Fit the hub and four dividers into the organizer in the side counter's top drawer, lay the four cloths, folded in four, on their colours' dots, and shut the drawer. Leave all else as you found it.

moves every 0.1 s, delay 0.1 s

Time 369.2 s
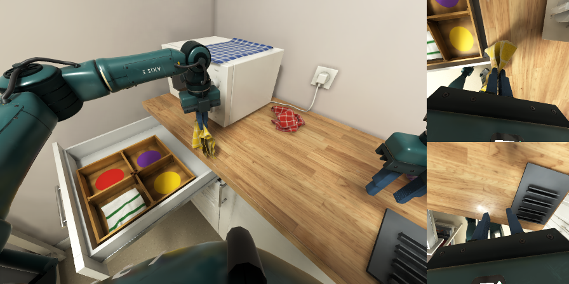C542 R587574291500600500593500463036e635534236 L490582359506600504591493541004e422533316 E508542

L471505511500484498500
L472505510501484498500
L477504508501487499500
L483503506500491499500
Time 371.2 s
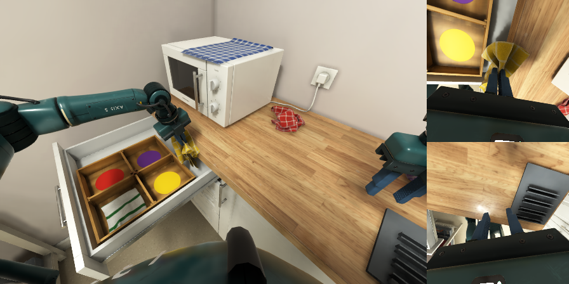C542 R587574291500600500593500463036e635534236 L473606362521596519572472563004e401546306 E508542

L491520492
L489519490
L488519489
L488519489
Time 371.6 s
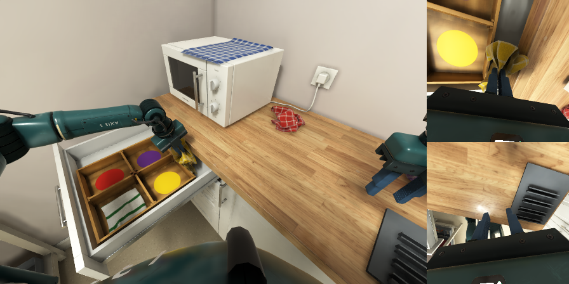C542 R587574291500600500593500463036e635534236 L470614360523595521571469563004e397549303 E508542

L487519489
L487519489500500499500
L488519489
L488519488501500499500
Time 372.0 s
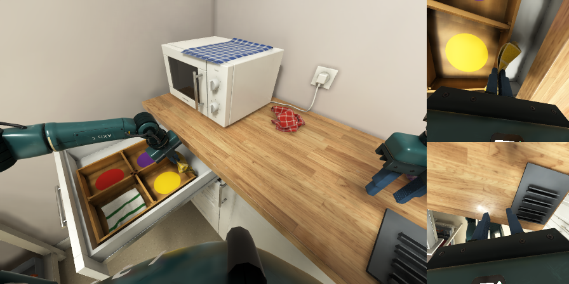C542 R587574291500600500593500463036e635534236 L464622355523595521571469563004e393552299 E508542

L488518488502500498500
L487518489503500497500
L488518490503500496500
L490515490504500495500
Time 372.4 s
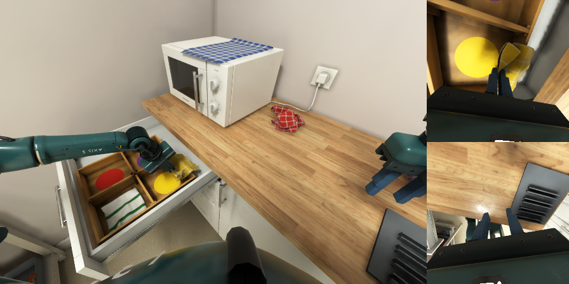C542 R587574291500600500593500463036e635534236 L459630350526594523570466562004e388554294 E508542

L491510491506500494500
L492506493507500491500
L493504494508500490500
L494502495509501490500
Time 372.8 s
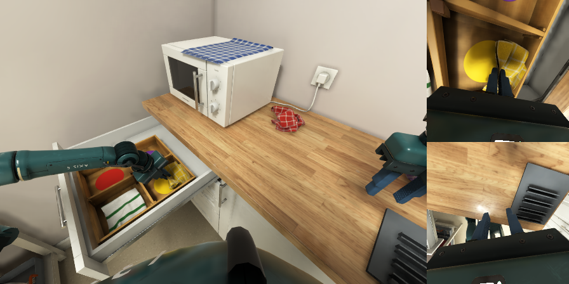C542 R587574291500600500593500463036e635534236 L455635347534589530566454559004e382555286 E508542

L494502494510500489500
L495501494510500489500
L495500495509500489500
L496499497507500492500
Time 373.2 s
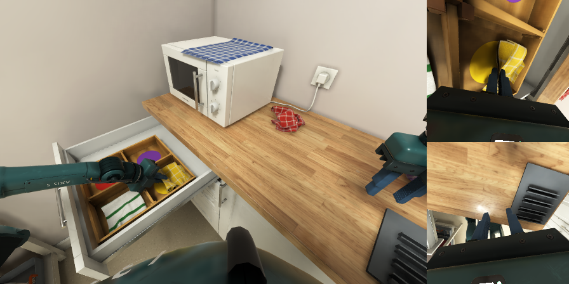C542 R587574291500600500593500463036e635534236 L452636344549576543557435550004e377555276 E508542

L497500497505500495500
L498500498502500497500
hold
hold
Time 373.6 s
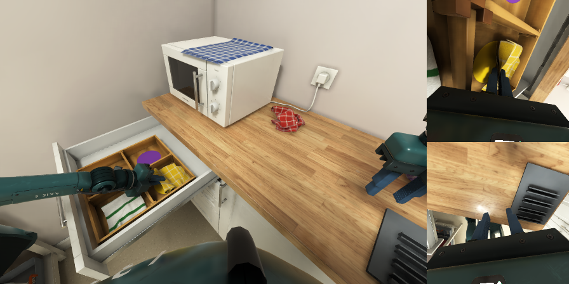C542 R587574291500600500593500463036e635534236 L451636343554570547552428546004e375555274 E508542

hold
L498501498500500501500
L496502497
L497502497499500501500
